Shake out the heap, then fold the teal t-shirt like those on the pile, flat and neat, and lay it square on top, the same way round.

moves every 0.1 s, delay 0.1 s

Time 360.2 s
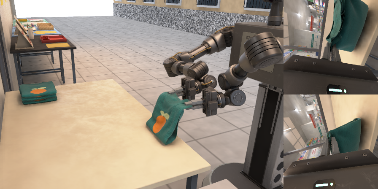C521 R533605526409512460511599505008e547592607 L547605494402512484512599502007e605540467

R500478501e500478500 L500478501e500478500
R500477501e500477500 L500477501e500477500
R500477500e500476500 L501477500e500477500
R500477500e500476500 L501477500e500477500
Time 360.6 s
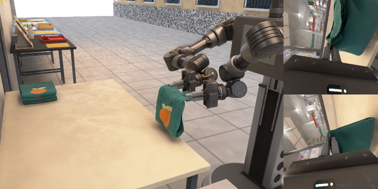C521 R533596526409512460511599505008e547582607 L547596494402512484512599502007e605530467

R500476500e500477500 L500476500e500477500
R501477500e500477500 L500477500e500477500
R501477500e500478500 L500478500e500478500
R500479500e500478500 L500479500e500479501
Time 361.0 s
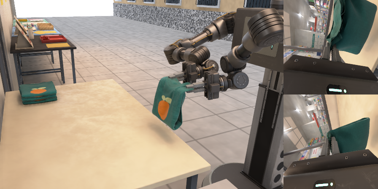C521 R533587526409512460511599505008e547573607 L547587494402512484512599502007e605521467

R500478500e500478500 L500478500e500479500
R500479500e500478500 L500478500e500479500
R500478500e500478500 L501478500e500478500
R500479500e500478500 L501480500e499479501
